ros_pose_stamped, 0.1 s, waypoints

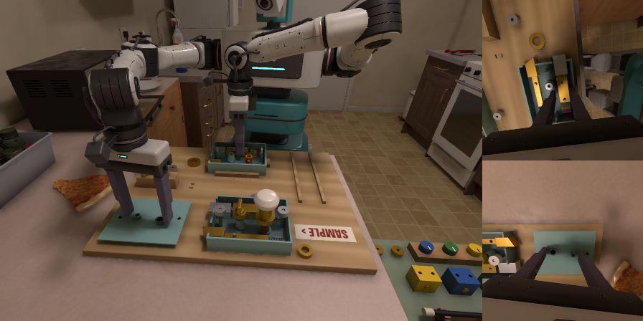R 628 -180 954, 0 0 -100, -1 -100 0, 81. L 315 -51 955, 0 1 -100, -99 -15 0, 34. Base. Camera 968 95 1331, -83 -18 -53, -22 98 0
right_pose: {position: {x: 0.6276, y: -0.1800, z: 0.9544}, orientation: {x: -1.000, y: 0.003, z: -0.002, w: 0.000}}
right_gripper: {position: 0.0806}
left_pose: {position: {x: 0.3155, y: -0.0515, z: 0.9547}, orientation: {x: -0.759, y: 0.651, z: 0.001, w: 0.003}}
left_gripper: {position: 0.0340}
base: {forward: 0.0000, left: 0.0000, turn_left: 0.000}

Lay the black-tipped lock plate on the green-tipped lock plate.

right_pose: {position: {x: 0.6283, y: -0.1799, z: 0.9511}, orientation: {x: -1.000, y: 0.001, z: 0.000, w: 0.000}}
left_pose: {position: {x: 0.3123, y: -0.0521, z: 0.9550}, orientation: {x: -0.755, y: 0.656, z: 0.000, w: -0.003}}
left_gripper: {position: 0.0288}
